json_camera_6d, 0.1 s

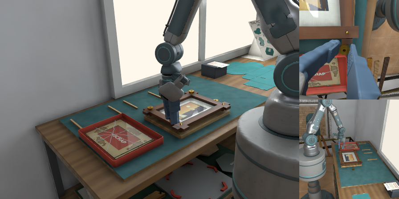R 90 75 964, 10 94 33, 37 27 -89, 23. Base. Camera 557, -6 -91 -40
{"arm": {"position": [0.090, 0.075, 0.964], "rotation": [0.926, -0.205, 0.318, 0.366, 0.273, -0.890], "gripper": 0.023}, "base": [0.000, 0.000, 0.000]}

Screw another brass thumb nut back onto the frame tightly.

{"arm": {"position": [0.096, 0.076, 0.968], "rotation": [0.926, -0.204, 0.316, 0.364, 0.274, -0.890], "gripper": 0.016}, "base": [0.000, 0.000, 0.000]}
